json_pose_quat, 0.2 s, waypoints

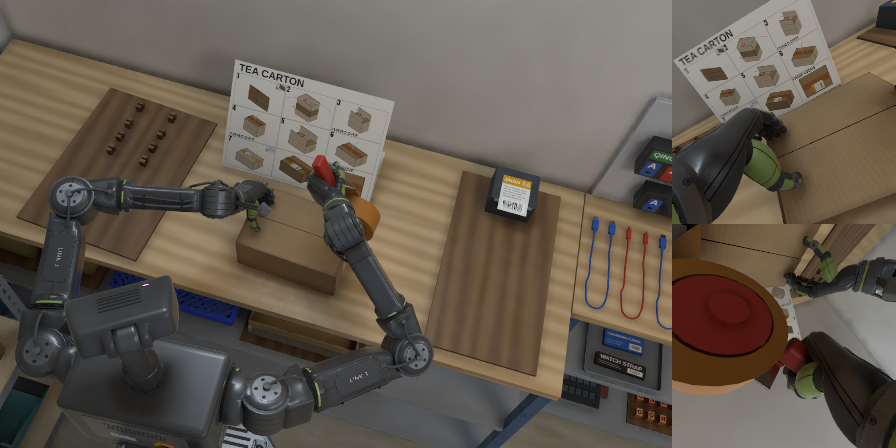R 569 -256 313, 98 -19 -6, 14 86 -50, 0, tips 1 51 116, 19 31 78, 5 41 79, -9 28 77, -19 28 76. L 527 -84 122, 1 -24 -97, -99 11 -4, 68, tips 15 -5 124, 21 -88 125, 4 -88 125, -12 -89 121, -27 -91 109. Base. Camera -348 -345 1582, 52 5 -85, 20 -98 7
{"right": {"position": [0.569, -0.256, 0.313], "rotation": [0.641, -0.118, 0.719, -0.240], "gripper": 0.000, "thumb": [0.001, 0.051, 0.116], "index": [0.019, 0.031, 0.078], "middle": [0.005, 0.041, 0.079], "ring": [-0.009, 0.028, 0.077], "little": [-0.019, 0.028, 0.076]}, "left": {"position": [0.527, -0.084, 0.122], "rotation": [0.075, 0.659, -0.742, 0.094], "gripper": 0.068, "thumb": [0.015, -0.005, 0.124], "index": [0.021, -0.088, 0.125], "middle": [0.004, -0.088, 0.125], "ring": [-0.012, -0.089, 0.121], "little": [-0.027, -0.091, 0.109]}, "base": [0.000, 0.000, 0.000]}

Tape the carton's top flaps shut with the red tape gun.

{"right": {"position": [0.575, -0.224, 0.308], "rotation": [0.636, -0.134, 0.716, -0.256], "thumb": [0.004, 0.063, 0.112], "index": [0.018, 0.030, 0.072], "middle": [0.005, 0.039, 0.071], "ring": [-0.008, 0.026, 0.070], "little": [-0.016, 0.027, 0.072]}, "left": {"position": [0.528, -0.085, 0.107], "rotation": [0.074, 0.659, -0.743, 0.091], "gripper": 0.065, "thumb": [0.014, -0.009, 0.125], "index": [0.021, -0.089, 0.126], "middle": [0.003, -0.089, 0.126]}, "base": [0.000, 0.000, 0.001]}
